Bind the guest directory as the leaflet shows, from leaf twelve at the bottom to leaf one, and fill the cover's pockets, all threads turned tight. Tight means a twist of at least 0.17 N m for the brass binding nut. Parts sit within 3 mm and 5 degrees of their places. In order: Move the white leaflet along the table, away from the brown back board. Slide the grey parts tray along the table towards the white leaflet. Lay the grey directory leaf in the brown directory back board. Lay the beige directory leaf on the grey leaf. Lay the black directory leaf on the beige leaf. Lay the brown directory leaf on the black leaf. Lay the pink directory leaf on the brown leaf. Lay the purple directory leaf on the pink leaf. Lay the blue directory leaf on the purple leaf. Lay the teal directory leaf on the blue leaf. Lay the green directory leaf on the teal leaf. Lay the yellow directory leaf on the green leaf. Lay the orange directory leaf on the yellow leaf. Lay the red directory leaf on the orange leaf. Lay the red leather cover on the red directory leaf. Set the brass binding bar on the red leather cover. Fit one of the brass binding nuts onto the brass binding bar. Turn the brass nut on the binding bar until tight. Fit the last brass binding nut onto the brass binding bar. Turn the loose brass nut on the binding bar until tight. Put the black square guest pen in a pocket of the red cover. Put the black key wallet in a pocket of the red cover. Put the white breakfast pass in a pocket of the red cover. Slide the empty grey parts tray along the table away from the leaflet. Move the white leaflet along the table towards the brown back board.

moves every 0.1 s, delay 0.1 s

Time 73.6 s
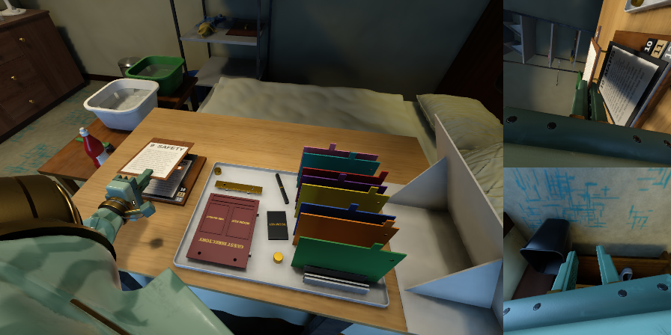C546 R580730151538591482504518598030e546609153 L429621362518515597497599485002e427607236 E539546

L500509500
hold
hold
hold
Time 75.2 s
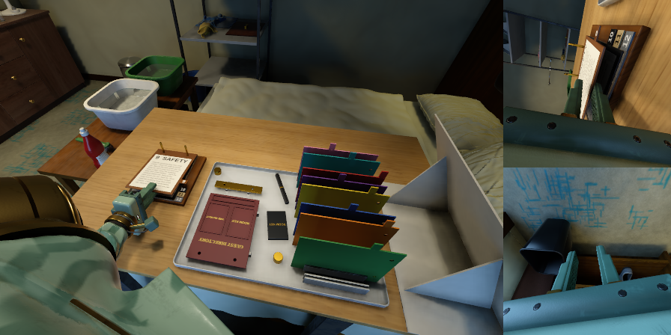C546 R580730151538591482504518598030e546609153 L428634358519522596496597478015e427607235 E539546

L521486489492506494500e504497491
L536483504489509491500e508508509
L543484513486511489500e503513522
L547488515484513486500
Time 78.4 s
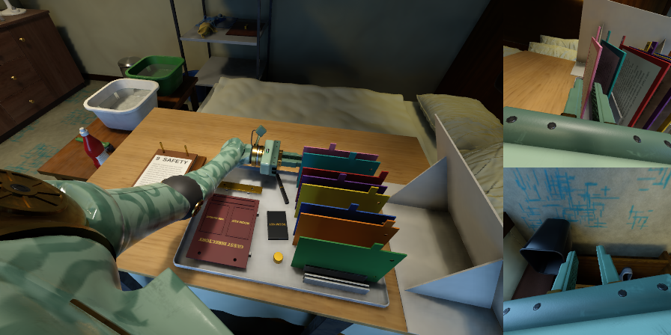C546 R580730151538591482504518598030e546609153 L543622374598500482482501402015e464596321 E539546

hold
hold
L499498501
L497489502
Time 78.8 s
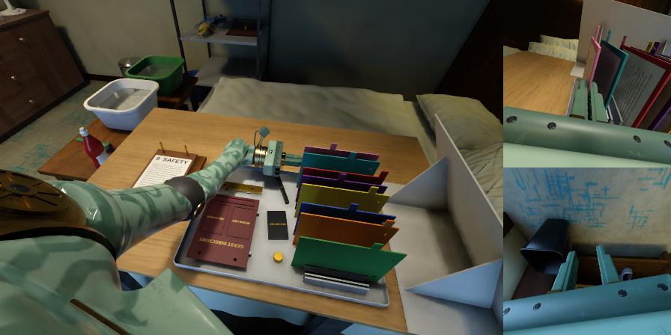C546 R580730151538591482504518598030e546609153 L544622374598500482482500402002e465596320 E539546

L495480502
L494474502
L494475502
L496484501
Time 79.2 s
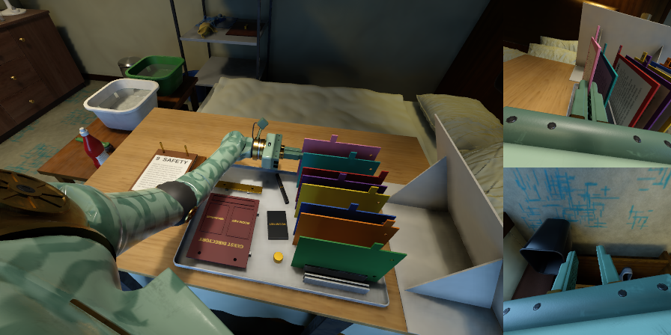C546 R580730151538591482504518598030e546609153 L542613374598500482482500402002e459599319 E539546

L498494500500500500500
hold
hold
hold
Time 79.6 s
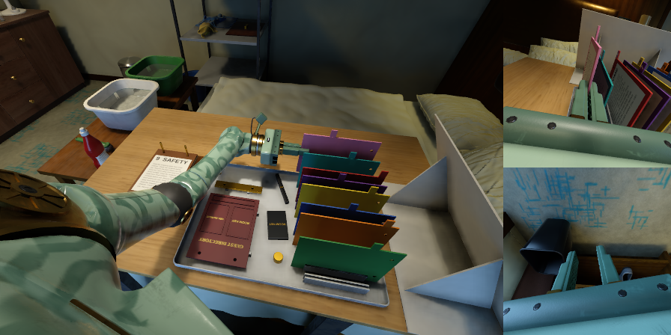C546 R580730151538591482504518598030e546609153 L542612374598501482482500402002e458599318 E539546

L500499500500500499500
Le494497503
L498499500
L485500502
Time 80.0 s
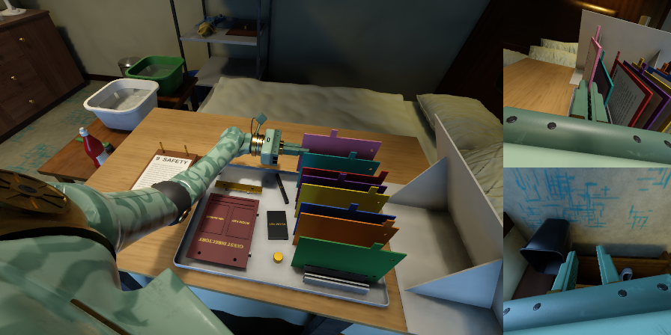C546 R580730151538591482504518598030e546609153 L542611374598500483483501402002e457598319 E539546

L471500505
L456499508
L445499510
L440498511e472495502
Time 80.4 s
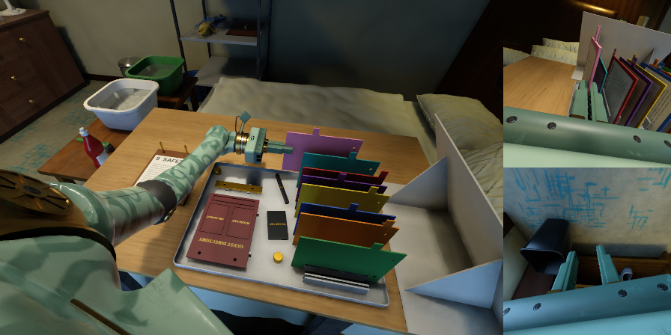C546 R580730151538591482504518598030e546609153 L527611377599500483483501401002e450598320 E539546

L439498511e479494502
L440499511e481492505
L441499510500500501500e477488506
L446495506505495504500
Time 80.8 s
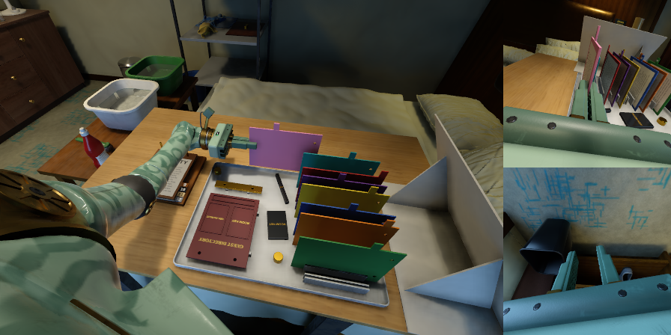C546 R580730151538591482504518598030e546609153 L501611382599500483483501401002e439595321 E539546

L453491500511491509500
L463488494515488512500
L472486492517486513500
L476486492518486513500
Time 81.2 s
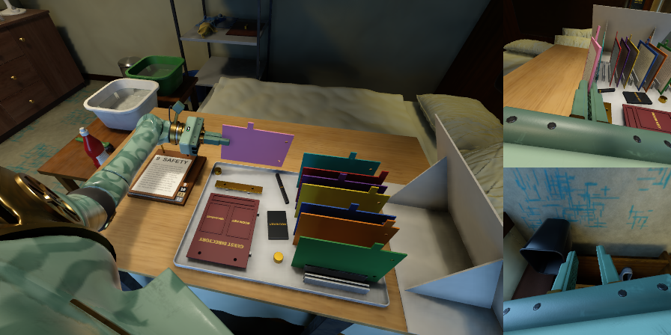C546 R580730151538591482504517598030e546609153 L483607382599517499496516401002e421596313 E539546

L477487492518486513500e476508462
L477489492518486513500e484510462
L476492492518486513500
L476496492518486513500
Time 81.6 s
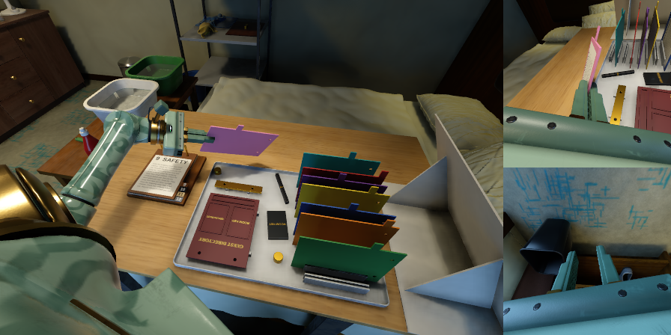C546 R580730151538591482504517598030e546609153 L473602378590533527511542410002e410599296 E539546

L476499492518485513500
L475501492518485513500
L475503492518486514500e515516460
L475505492518486514500
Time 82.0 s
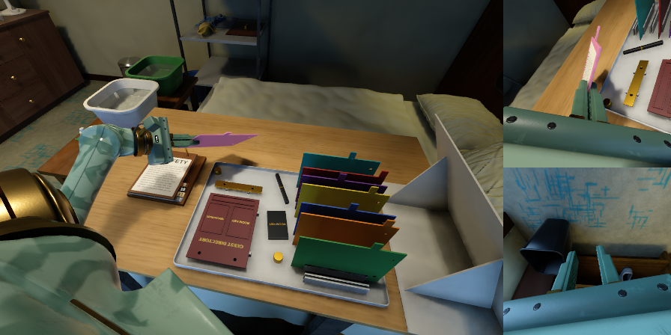C546 R580730151538591482504518598030e546609153 L460603375571539558518570431002e410605275 E539546

L474507491518485514500
L474509491518485514500
L473509490518485514500
L472511490518486513500
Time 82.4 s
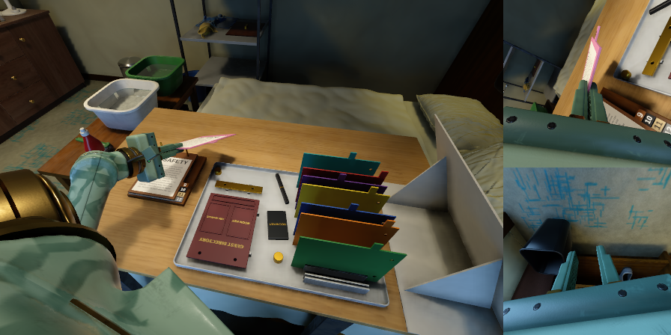C546 R580730151538591482504517598030e546609154 L450606371551534579515587453002e419611261 E539546

L471514489518486513500e540507463
L471518487516487512500
L472520486513489510500e513494469
L475520488509492507500e492488475
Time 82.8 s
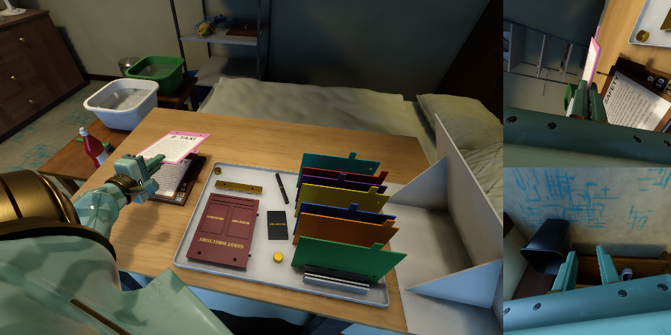C546 R579730151538591482504518598030e546609153 L437612366528520594504597478002e434613245 E539546

L480519490506494505500e485488482
L486515493504497503500e489492489
L491510495502498502500e494496494
L496505497501499501500
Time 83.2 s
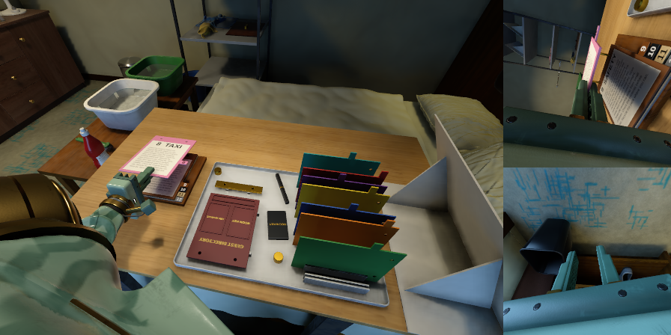C546 R580730151538591482504518598030e546609154 L430619362520514597498599486002e430609237 E539546

L499501499
hold
hold
hold
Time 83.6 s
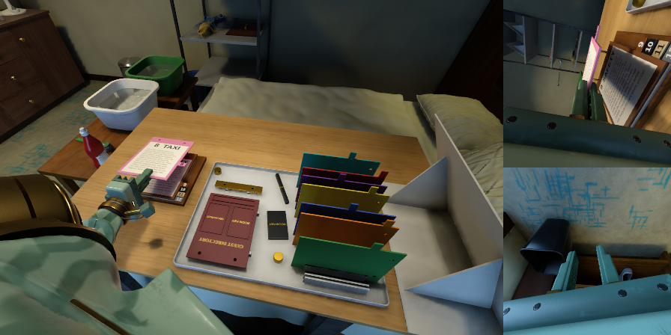C546 R580730151538591482504518598030e546609153 L429620361519514597498599487002e429608236 E539546

hold
L500501500
L500503499
L500508499
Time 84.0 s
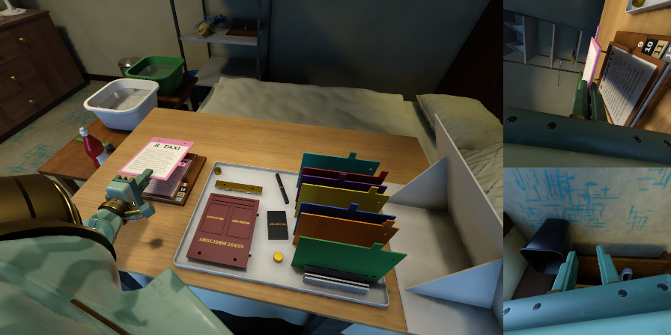C546 R580730151538591482504518598030e546609153 L429620361519514597498599487002e429608236 E539546

L500512500
L500509500
hold
hold
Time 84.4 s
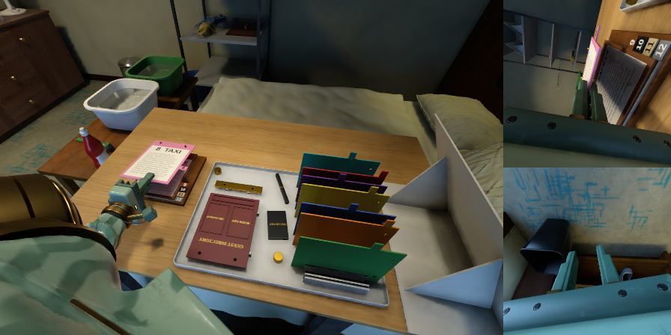C546 R580730151538591482504518598030e546609153 L429624361519514597498599487002e430609236 E539546

hold
L500507500
L500515500e506503503
L500519500e505503503
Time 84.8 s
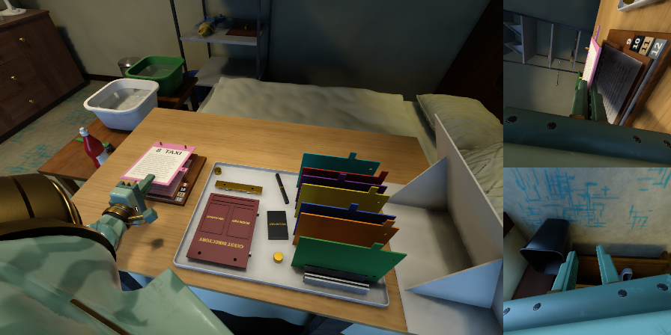C546 R580730151538591482504518598030e546609153 L429627361519514597498599487002e432609237 E539546

L500518500500500500513e503502503
L500511500e502501502
Le501500501
hold
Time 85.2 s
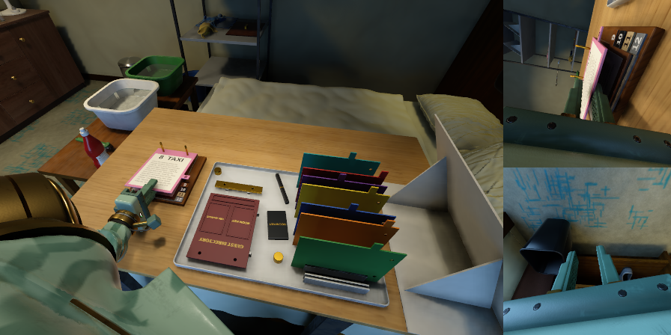C546 R580730151538591482504518598030e546609154 L429632361519513597498599487015e433610238 E539546

L499500499
L498502493497500501500
L497503487494500501500
L497500480495500501500
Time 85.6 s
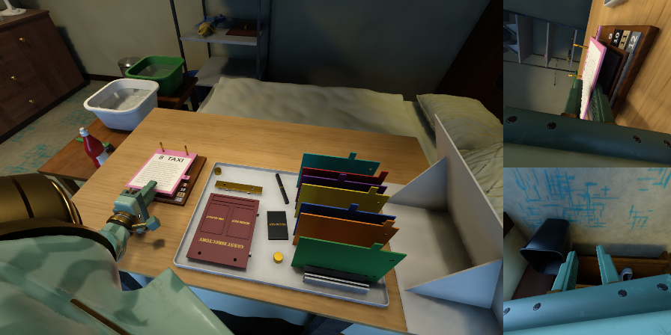C546 R580730151538591482504518598030e546609154 L428633359519518597497598482015e429608235 E539546

L499496477496501500500
L510492483494503497500e464476486
L522487493492506493500e456476497
L529485497492508492500
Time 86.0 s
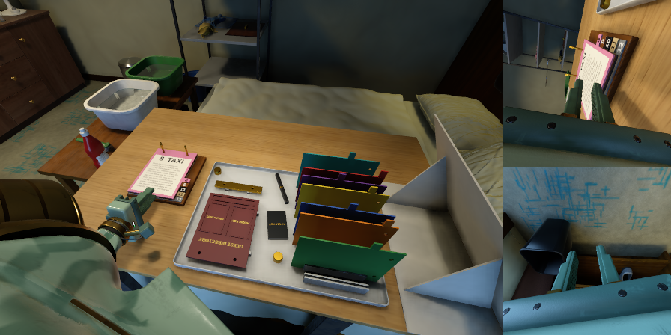C546 R580730151538591482504517598030e546609154 L430631352522524595499597475015e421601230 E539546

L534486499489510490500
L541489500485512488500
L544492501483513486500
L545496501483514485500
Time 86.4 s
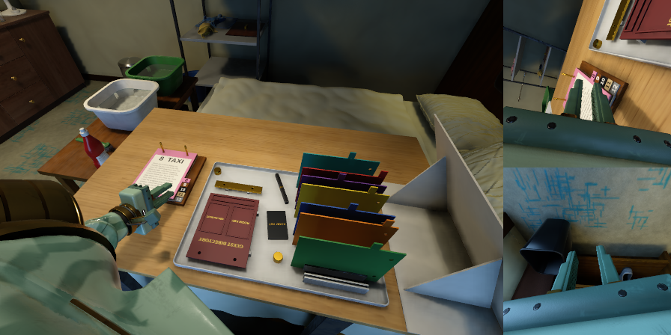C546 R580730151538591482504517598030e546609154 L449625352543537582510589455015e417601234 E539546

L545498500483515485500
L545499499482515485500
L544499498482515485500
L544498498482515485500e485501543
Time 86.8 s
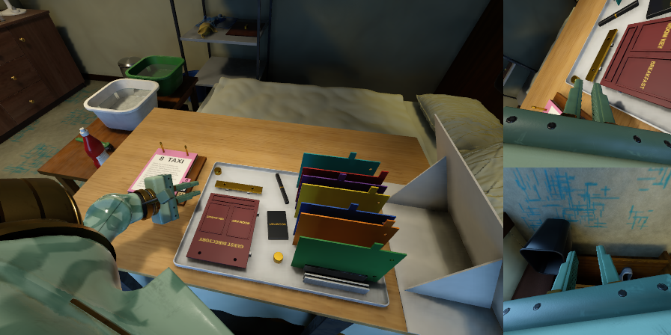C546 R580730151538591482504518598030e546609154 L468625351567543560516571432015e408602249 E539546

L544498499482515485500e491503544
L544497499482515485500
L543497498482515484500
L542496498483515484500
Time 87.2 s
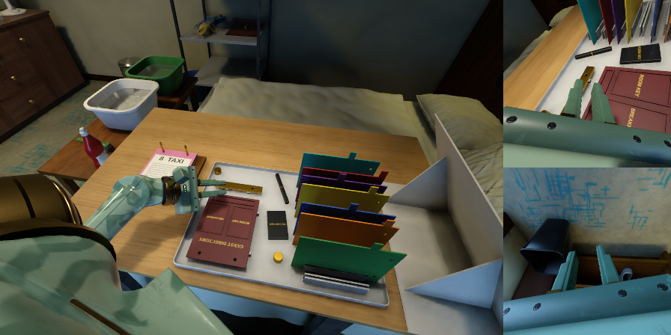C546 R580730151538591482504518598030e546609153 L486624351586538533512548413015e406603268 E539546

L541495498483515485500
L541495499482514485500e520507540
L541495499482514485500e528509537
L541494499483514485500e535511533
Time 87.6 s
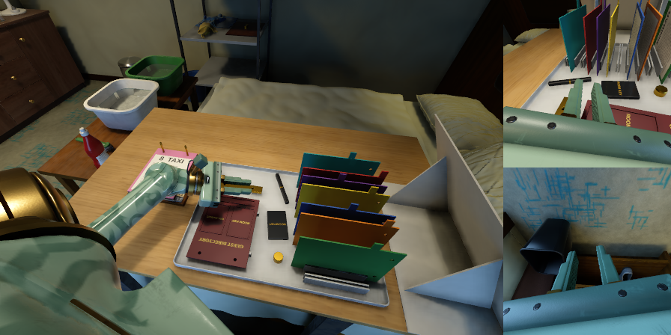C546 R580730151538591482504518598030e546609153 L502623350596525509502525403015e411605281 E539546

L537494499484513486500e536509530
L532494500486512488500e533506526
L524495500489509491500
L516497500493506494500
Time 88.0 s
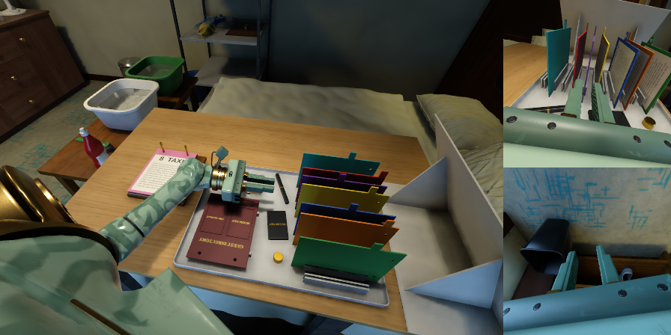C546 R580730151538591482504518598030e546609153 L517620350599505487486504401015e425609293 E539546

L509498500496503497500
hold
hold
hold
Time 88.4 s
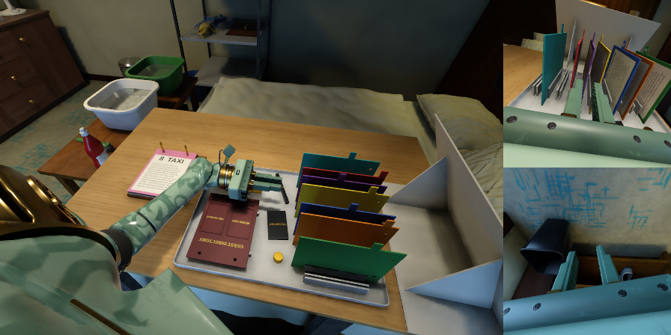C546 R580730151538591482504518598030e546609153 L520620350598500482482500402015e431609297 E539546

L518504496
L535508493
L538507493
L531503494
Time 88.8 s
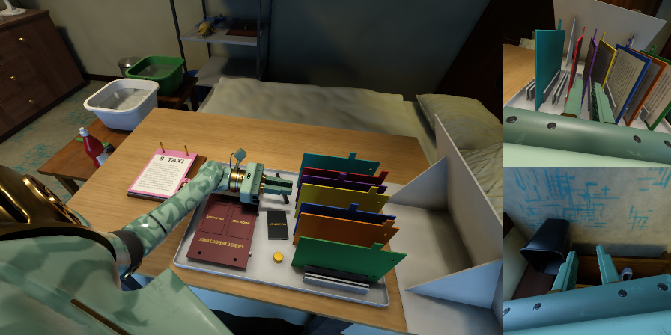C546 R580730151538591482504518598030e546609153 L530622348598500482482499402015e435610297 E539546

L522500496
L516499497500500500485
L509500498
hold
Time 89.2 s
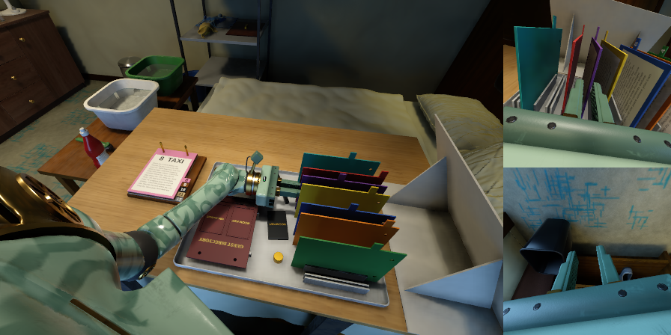C546 R580730151538591482504518598030e546609153 L539622346598500482482499402002e443612298 E539546

hold
L499498500
L497490500
L495480501
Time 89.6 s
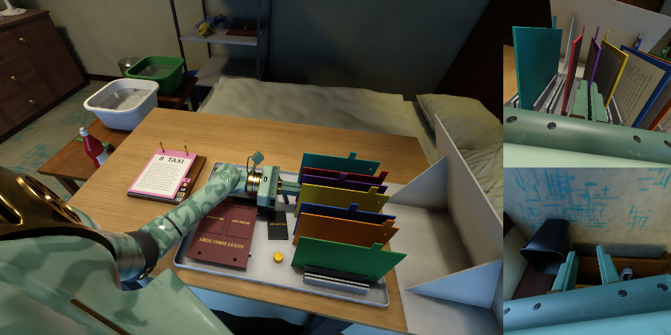C546 R580730151538591482504518598030e546609153 L539622346598500483483499402002e443612297 E539546

L494475501
L494476501
L496485500
hold
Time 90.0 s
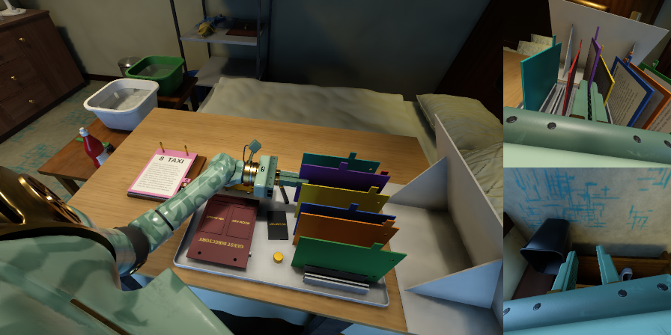C546 R580730151538591482504518598030e546609153 L536612347598501482482500402002e437610299 E539546

hold
hold
L484497503
L467496507e480496496
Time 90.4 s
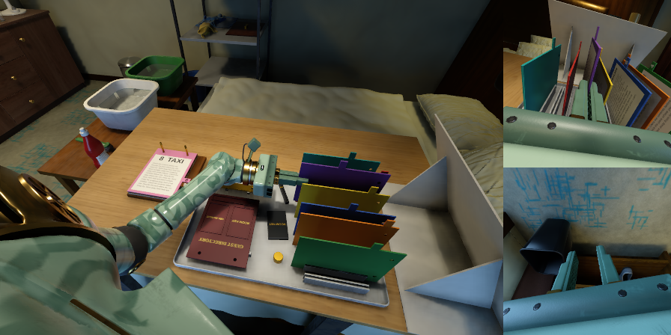C546 R579730151538591482504518598030e545609153 L534611347598501482482499402002e435609299 E539546

L450495509
L441494510500500499500
L437493511
L436492512
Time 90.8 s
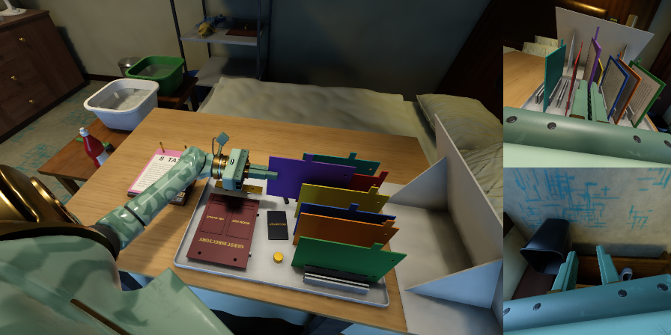C546 R580730151538591482504518598030e546609154 L510609352599500483483500401002e421605298 E539546

L436492512501500500500e467482498
L439491511503498502500e473487493
L449490509509493507500e478493483
L460488507515488511500e478494475
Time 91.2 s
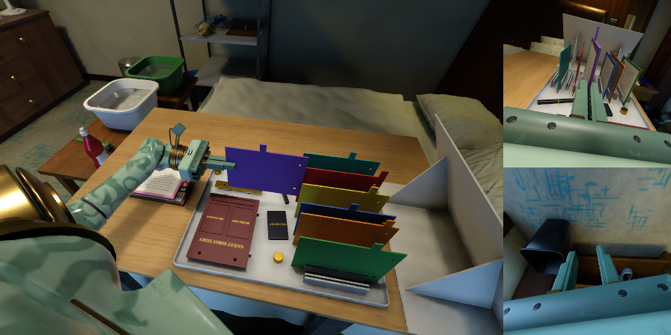C546 R580730151538591482504518598030e546609153 L488606356599504486486503401002e411599296 E539546

L469488504518486513500e480495471
L474488503519485514500e484497470
L476489504519484514500e487498469
L477491504519484514500e489497469
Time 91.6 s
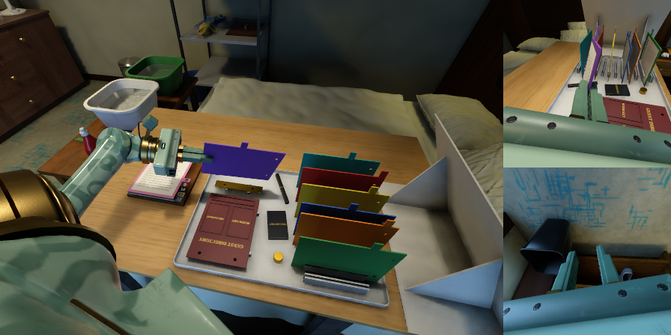C546 R580730151538591482504518598030e546609153 L473600358595527515506532405002e401597281 E539546

L477495504519484514500
L476499504519484514500
L476502504519484514500
L476504503519484515500e517514466
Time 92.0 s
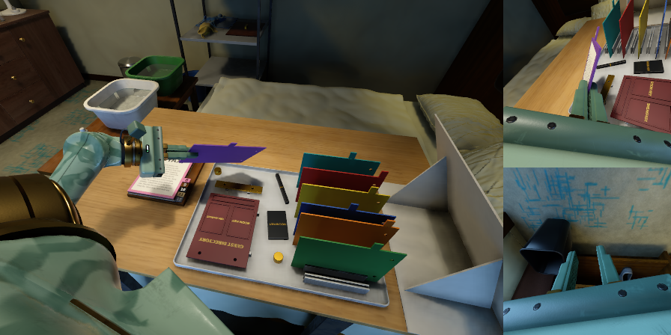C546 R580730151538591482504517598030e546609153 L463600360581537546517559421002e401599267 E539546

L475507503519485515500e525518466
L475509503519485515500
L475511503519484514500
L474512502519484514500
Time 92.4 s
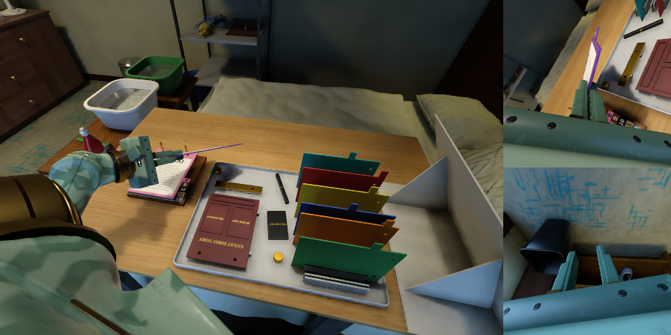C546 R580730151538591482504518598030e546609153 L453603361562537569517580442002e409604256 E539546

L473514502519484515500
L472516502519484515500
L471520501518485514500
L470522500517487512500e516497479
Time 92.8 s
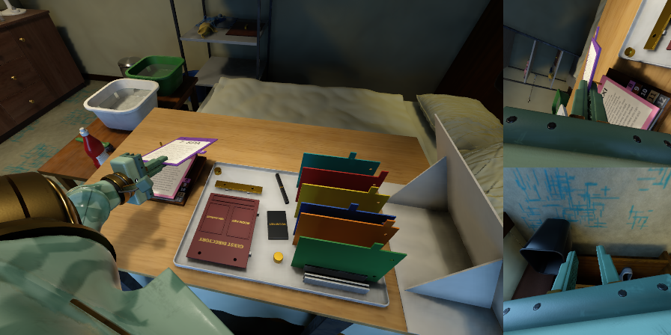C546 R580730151538591482504518598030e546609153 L441609362536525590508595470002e428610243 E539546

L473524499513490509500e492491484
L478523499508493506500e485491490
L485517499504495503500e491495496
L491511499502497502500
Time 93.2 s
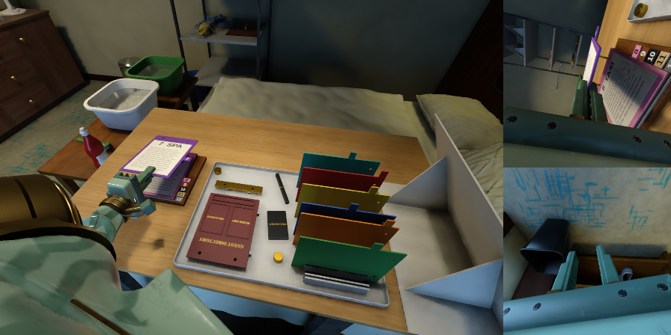C546 R580730151538591482504518598030e546609153 L431618361520513597499599487002e429608236 E539546

L495505499
L498502500
hold
hold
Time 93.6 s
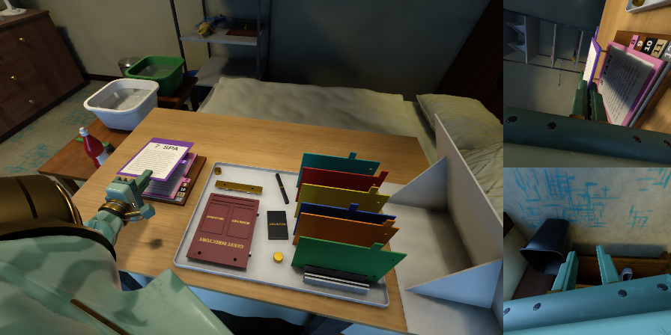C546 R580730151538591482504518598030e546609153 L429621361518513597498599488002e428607236 E539546

L501499500501500500500
hold
hold
L500500500
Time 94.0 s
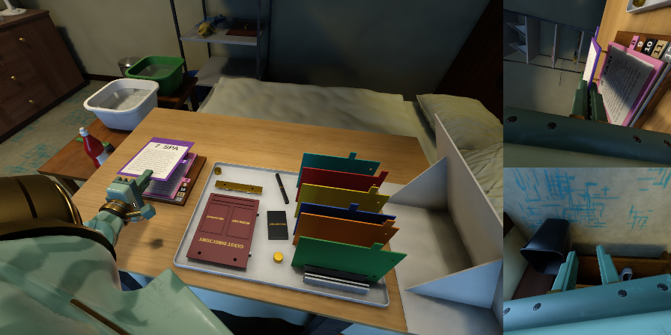C546 R580730151538591482504518598030e546609153 L429621361518512598498599488002e428608236 E539546

L500501501
L500501501
L500505500
L500511500
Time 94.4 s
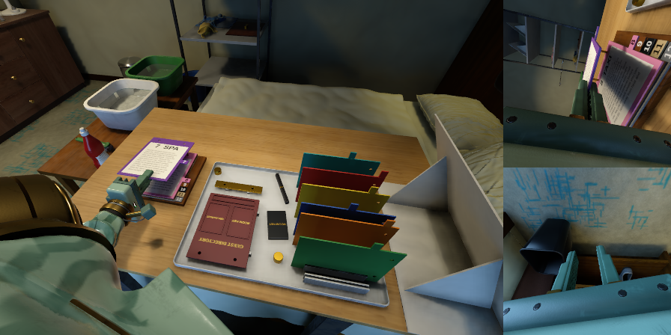C546 R580730151538591482504518598030e546609153 L429622361519512598498599488002e429608236 E539546

L500511500501500500500
hold
L500501500
hold
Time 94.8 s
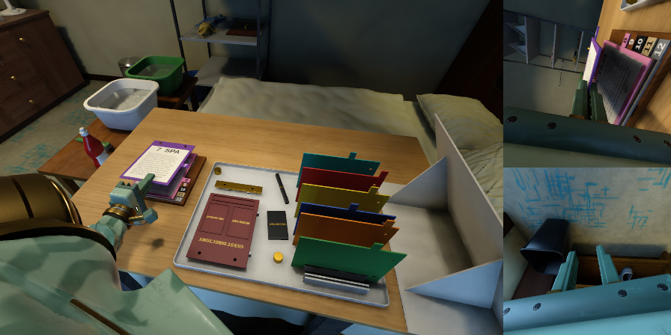C546 R580730151538591482504518598030e546609153 L429625361519511598498599489002e432609237 E539546

hold
L500507500
L500514500e505503503
L500517500e503502503
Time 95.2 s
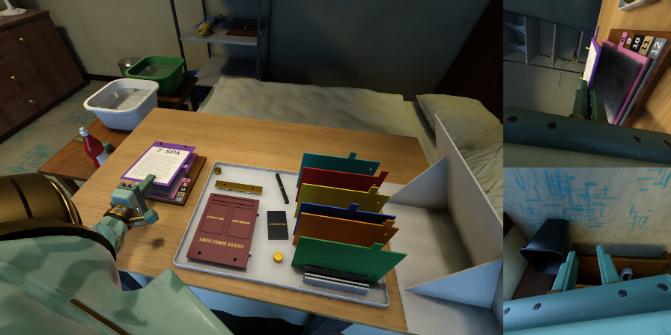C546 R580730151538591482504518598030e546609153 L429627362519511598498599489002e432610237 E539546

L500516500499500500513e501501503
L500510499e501501502
hold
hold
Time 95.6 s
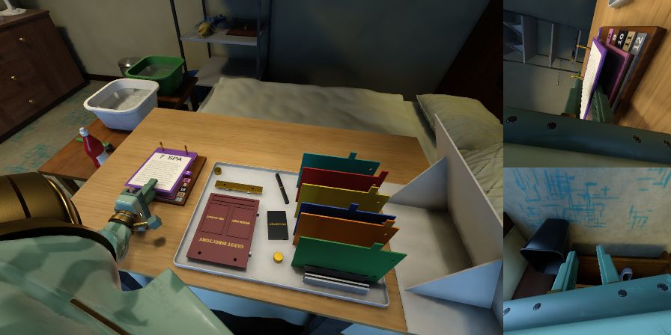C546 R580730151538591482504518598030e546609153 L429632361519512598498599488015e433610238 E539546

L499500499
L498501494498500501500
L497502487496500501500
L497499479496500500500e486486480
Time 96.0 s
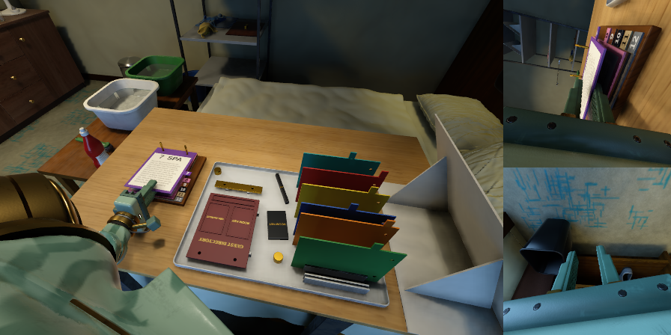C546 R580730151538591482504518598030e546609153 L428633360518514597497599486015e433610237 E539546

L499495475497501499500e483482477
L510489480494504496500
L524484488491508493500
L532482491490510491500e404439524
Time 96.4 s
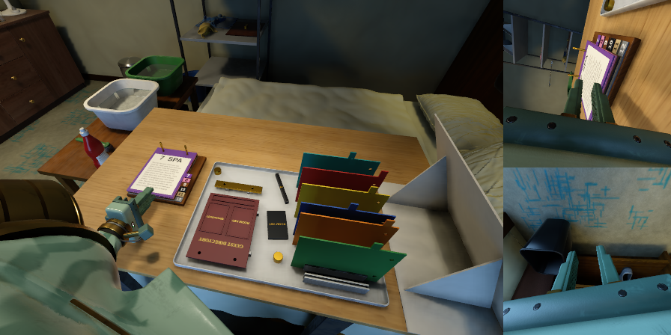C546 R579730151538591482504517598030e546609153 L431630351523521595500598479015e422601229 E539546

L539486490487512488500e408433549
L544492489483514486500e434444559
L545496489482514486500
L544498490482515486500
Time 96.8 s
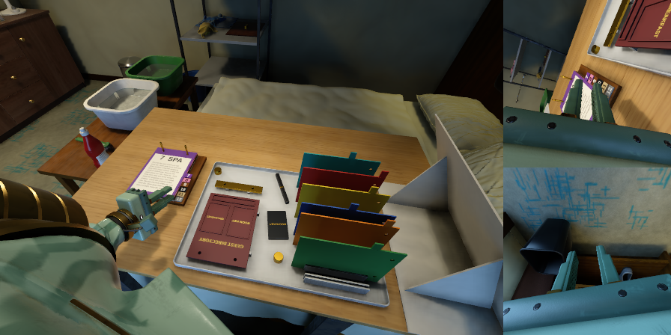C546 R580730151538591482504518598030e546609153 L448625347544534583512590458015e387576246 E539546

L543499490482515486500
L542499490482515486500
L542498490483515486500
L542497490483515485500
